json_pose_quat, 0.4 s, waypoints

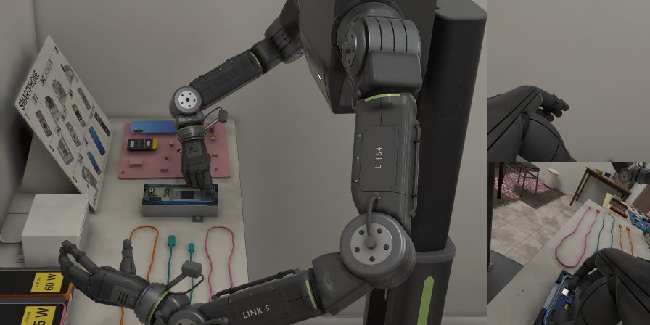R 284 -233 43, -25 4 -97, 9 100 2, 15, tips 14 19 92, 14 57 92, 5 36 57, -8 35 51, -18 34 47. L 511 270 249, 30 -94 17, -91 -34 -23, 81, tips 13 10 103, 18 -89 104, 3 -89 105, -11 -90 102, -24 -88 86. Base. Camera 450 1328 971, -13 -87 -48, -99 14 3
{"right": {"position": [0.284, -0.233, 0.043], "rotation": [0.125, -0.044, -0.991, -0.016], "gripper": 0.015, "thumb": [0.014, 0.019, 0.092], "index": [0.014, 0.057, 0.092], "middle": [0.005, 0.036, 0.057], "ring": [-0.008, 0.035, 0.051], "little": [-0.018, 0.034, 0.047]}, "left": {"position": [0.511, 0.270, 0.249], "rotation": [0.376, 0.473, -0.435, 0.667], "gripper": 0.081, "thumb": [0.013, 0.010, 0.103], "index": [0.018, -0.089, 0.104], "middle": [0.003, -0.089, 0.105], "ring": [-0.011, -0.090, 0.102], "little": [-0.024, -0.088, 0.086]}, "base": [0.000, 0.000, 0.000]}

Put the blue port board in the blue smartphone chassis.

{"right": {"position": [0.284, -0.235, 0.036], "rotation": [0.143, -0.026, -0.989, -0.018], "gripper": 0.000, "thumb": [0.014, 0.021, 0.090], "index": [0.015, 0.053, 0.091], "little": [-0.017, 0.034, 0.047]}}
